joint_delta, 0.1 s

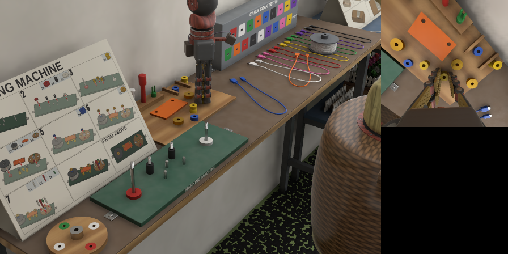R joints 7 26 27 93 0 33 -51, 596 -64 32, 0 0 -100, 70 -71 0, 19. Torso joints 254. Base. Camera -178 1136 761, 48 -71 -51, -83 -56 0

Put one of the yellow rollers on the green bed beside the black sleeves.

R500495498502500506500481 B500500500
